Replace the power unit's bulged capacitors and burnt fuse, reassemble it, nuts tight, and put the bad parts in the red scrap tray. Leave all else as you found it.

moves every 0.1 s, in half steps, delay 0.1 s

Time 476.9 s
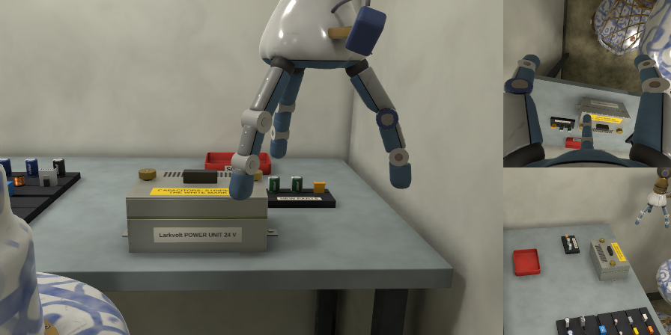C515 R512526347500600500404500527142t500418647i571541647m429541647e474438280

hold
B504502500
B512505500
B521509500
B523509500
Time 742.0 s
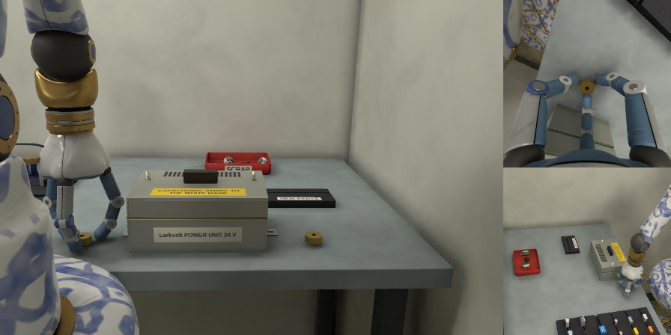C515 R440564393500600500495500600034t500475647i522512646m478512647e443432351

hold
Rt500503500i498499500m503499500
Rt500505500i496498500m504498500
Rt500505500i496498500m504498500
Rt500505500i496498500m504497500
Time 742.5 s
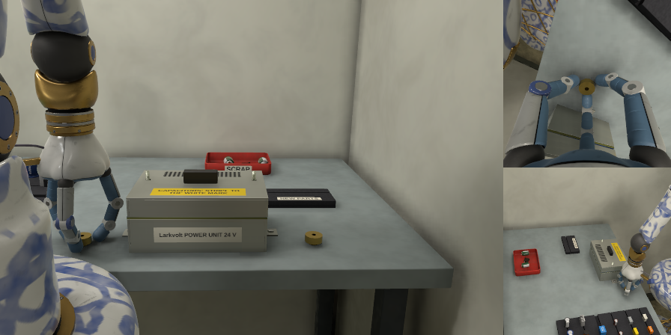C515 R440565393500600500495500600028t500479647i519511647m481511647e443432351

Rt500505500i496498500m504497500
Rt500505500i496498500m505497500
Rt500502499i499499499m502499499
Rt500506497i493496496m508495496
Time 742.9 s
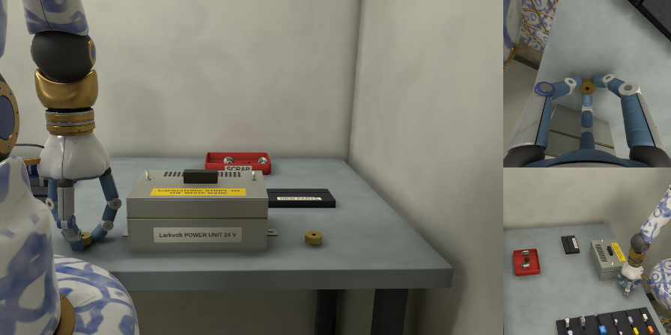C515 R440564393500600500495500600022t500482648i517510647m483510648e443432351

Rt500511494i487492492m514492491
Rt500514493i484490491m517490490
Ri485491492
hold
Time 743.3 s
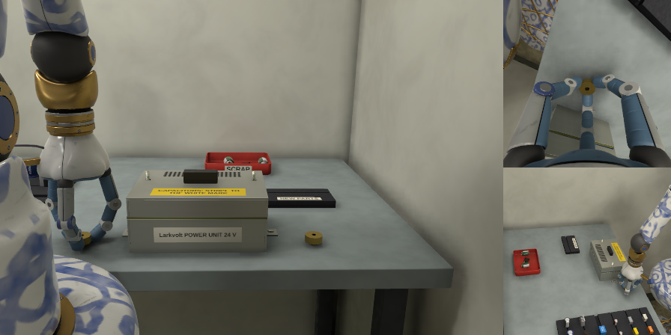C515 R440565393500600500495500600019t500483646i515509646m485510646e443432351

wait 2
R500498500
R500492500
R500482500500492500500
R503464501500454500500
R506448503500414500500m515489492
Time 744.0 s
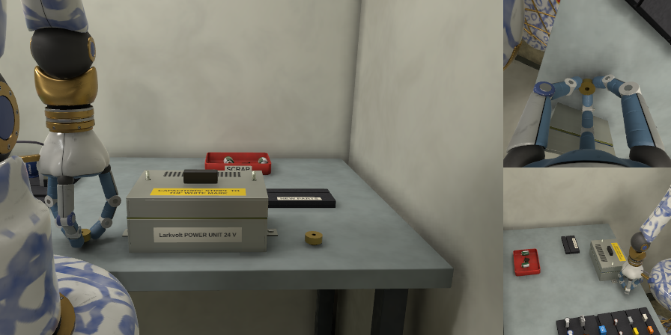C515 R440563393500600500493500600019t500483646i515509646m485510646e444432349

R511442508500396500500
R516442512499394498500
R521446513499392498500
R525448516500392500500
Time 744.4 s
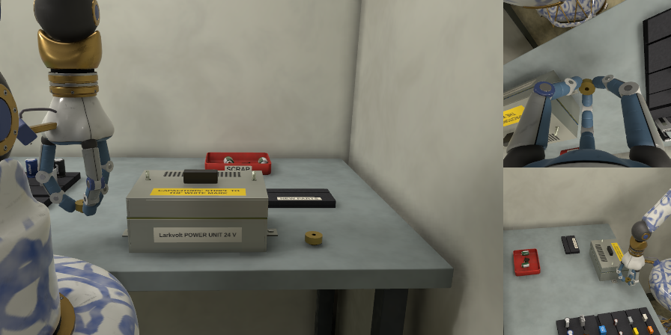C515 R442551394500600500429500571019t500483646i515509646m485509646e446429339

R530452520500392500500
R532456521499392498500
R534458524499392498500
R537462525499392498500
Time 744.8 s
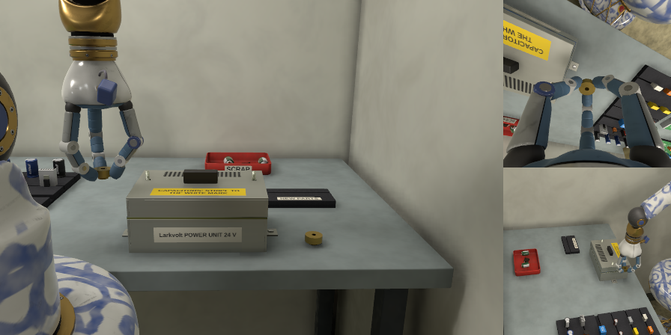C515 R448540398500600500400500496019t500483646i515509646m485509646e447428334

R542470527500392500500
R543478528500394500500i487490493m515489491
R537494525500408500500
R526508518500426500500
